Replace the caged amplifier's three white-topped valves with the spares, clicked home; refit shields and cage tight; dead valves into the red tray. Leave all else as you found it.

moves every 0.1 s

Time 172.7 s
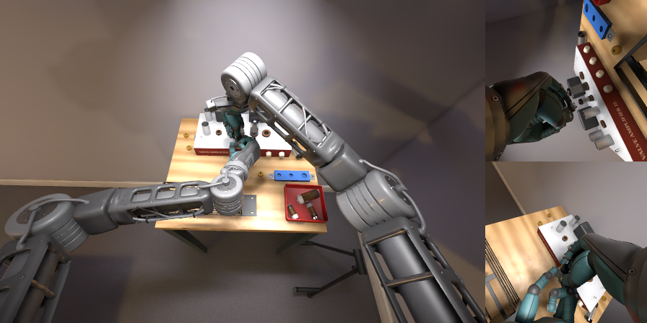C559 R495619342515593468460536585018t515531624i524564626m506564626r490540566e563589280 L497623339460537583410502456015t515468624i523438625m506438625r490457556e406600271 E501559

Rt500499500i500498500m500499500
Rt502515495i499492497m500493496r500500499
Rt503530488i498485494m499487493r500500497
Rt504533485i497483493m499485492
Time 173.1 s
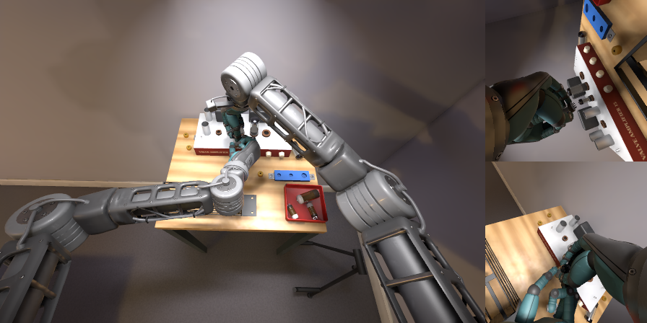C559 R495619342515593468460536585014t515533624i524562625m506561625r490540566e563589280 L497623339460537584410502456015t515468624i523438625m506438625r490457556e406600271 E501559

Rt504530486r500500497
Ri497482493r500500497
Rt503522491i498486495m500489495
Rt502516494i498489496m500492497r500500497 Lt502485495i499507498m500507497
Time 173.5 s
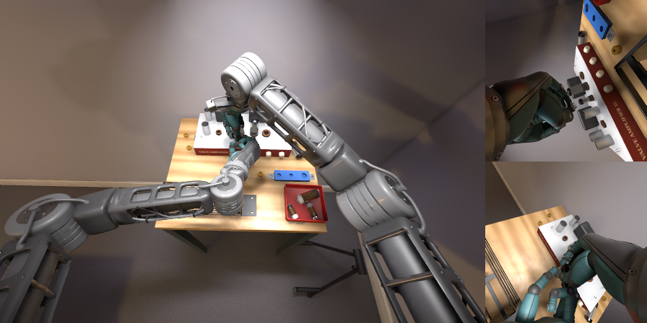C559 R495619342515593468460536585011t515535623i525561625m505560624r490540561e563589280 L497623340460537584410502456015t515468624i523438625m506438625r490457556e406600271 E501559

Rt502514496m500493498r500500497 Lt501495499i500502499m500503499
Rt502513496i498490497m500494498 Lt500501500i500499500m500499500
Rt501513496i498491497r500501498 Lt500503500i500497500m500497500
Rt501512496i499492498m501495498r500501498 Lt500504500i500496500m500496500
